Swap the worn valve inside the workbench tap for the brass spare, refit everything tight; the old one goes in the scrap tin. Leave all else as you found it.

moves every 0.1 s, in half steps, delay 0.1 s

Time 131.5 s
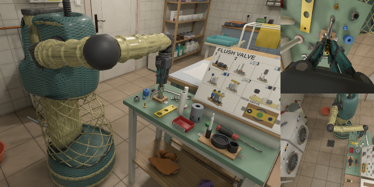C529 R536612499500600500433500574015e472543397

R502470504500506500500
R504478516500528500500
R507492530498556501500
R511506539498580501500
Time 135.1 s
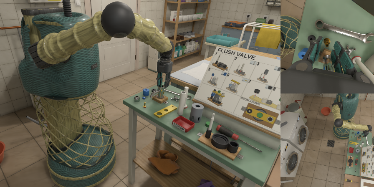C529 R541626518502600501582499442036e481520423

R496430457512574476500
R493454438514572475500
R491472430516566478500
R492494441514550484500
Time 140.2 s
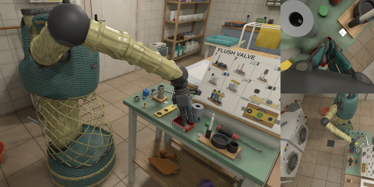C529 R563633436531595491473500404006e452523390

R501504502500500500516
hold
hold
hold
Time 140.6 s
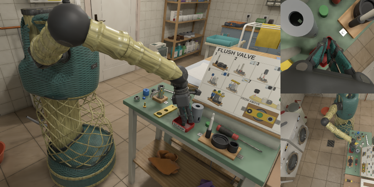C529 R563634436531595491473500404019e452523390

R498488501
R500472500
R490462507
R472462524500504500500
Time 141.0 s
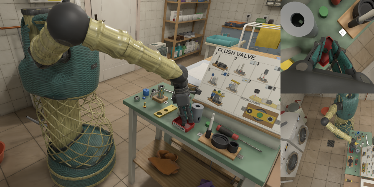C529 R563631436531595491473500404022e451522390

R448468543501508502500
R427470563499514503500
R413476575498518501500
R406480578500520500500e483454520
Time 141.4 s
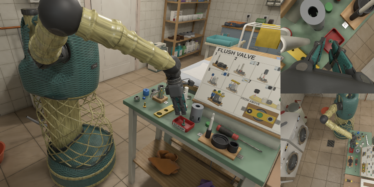C529 R553624445530595490468500405022e447514391

R402484580501522502500e487458523
R402486580501522502500
R408490579501520502500
R414496574499516503500
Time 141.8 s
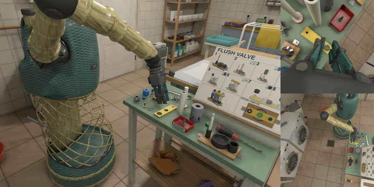C529 R532620461529594485453500411022e444503396

R429508559499512503500
R450518542501508502500
R472520524501504502500
R489510510501502502500
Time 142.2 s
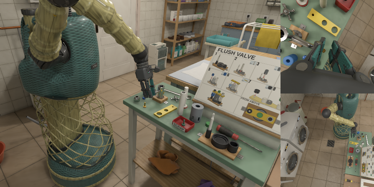C529 R517621474527594482445500416022e446497403

hold
hold
R500500500
R500512500
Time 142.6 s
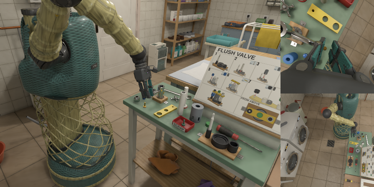C529 R515622475527595482445500417022e447498404

R500532500
R500544500
R500544500
R500534500
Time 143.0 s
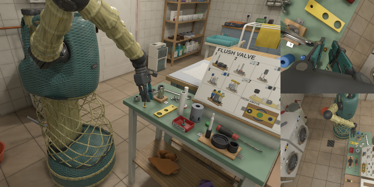C529 R515630475526595482445500417022e450500404

R500524500
R500514500
R500506500
hold
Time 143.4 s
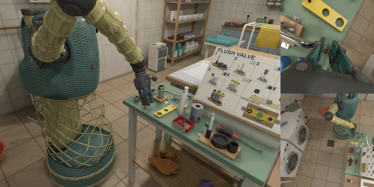C529 R515634475526595482445500417022e454503405

hold
R501498502500500500478
hold
hold
hold
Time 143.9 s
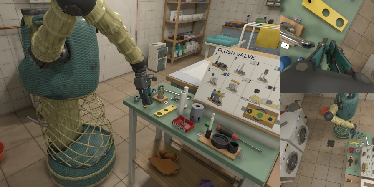C529 R515634475526595482445500417006e454503405

hold
hold
R498484501
R500468500
R500450500e469478493
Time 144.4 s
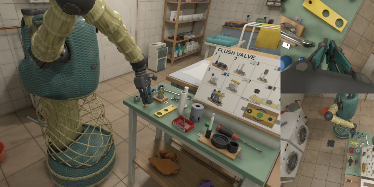C529 R515632475527595482445500417006e453503405

R502438504500498500500e462474493
R515420515501484502500e459470494
R529412530501466502500e467476497
R555420555501448502500e495492503
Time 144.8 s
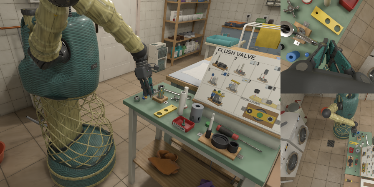C529 R517617477528595485452500412006e446497403

R576440573501436502500
R585462580500438500500
R579480574501446497500
R558500555503462496500
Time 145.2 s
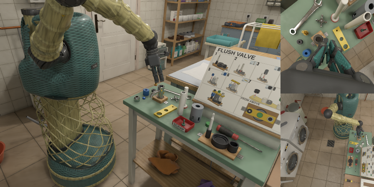C529 R533605493530595497494499400006e450497406

R536518535503478496500
R516518519501490497500
hold
hold
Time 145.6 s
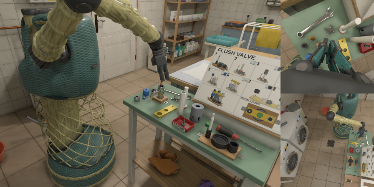C529 R539607499532595502508500400006e457502409

hold
hold
hold
R500514500
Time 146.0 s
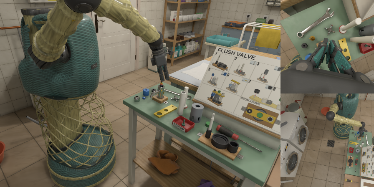C529 R539607499532595502508500400006e458502409

R500528500
R502532499
R500526500
R500518500
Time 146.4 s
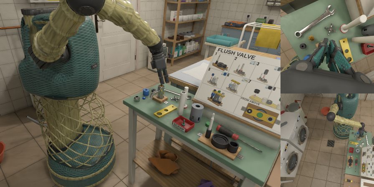C529 R540613499532595502508500400006e460503410

R500512500
hold
hold
R500502500500500500530
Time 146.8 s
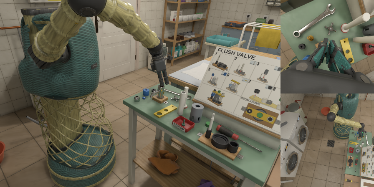C529 R540615499532595502508500400006e461504410

hold
hold
R499500503
hold
